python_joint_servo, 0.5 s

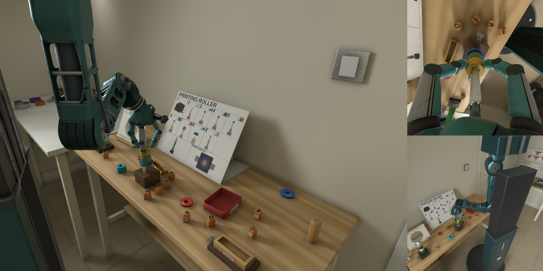R joints -65 -9 115 -32 -82 -127, 253 231 935, 0 0 -100, -99 -17 0, 39, tips 0 -28 152, 24 14 152, -24 14 152. Torso joints 836. Base. Camera 77 -596 1351, 41 82 -41, 90 -44 2
arm.servo_j([-1.134, -0.157, 2.004, -0.567, -1.426, -2.218])
arm.gripper.move(0.039)
arm.move_thumb(0.000, -0.028, 0.152)
arm.move_index(0.024, 0.014, 0.152)
arm.move_middle(-0.024, 0.014, 0.152)
torso.move(0.836)
base.move(0.000, 0.000, 0.000)

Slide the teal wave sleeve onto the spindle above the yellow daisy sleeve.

arm.servo_j([-1.191, -0.062, 2.285, -0.551, -1.730, -2.338])
arm.gripper.move(0.055)
arm.move_thumb(0.000, -0.036, 0.152)
arm.move_index(0.031, 0.018, 0.152)
arm.move_middle(-0.031, 0.018, 0.152)
base.move(0.000, 0.000, 0.001)
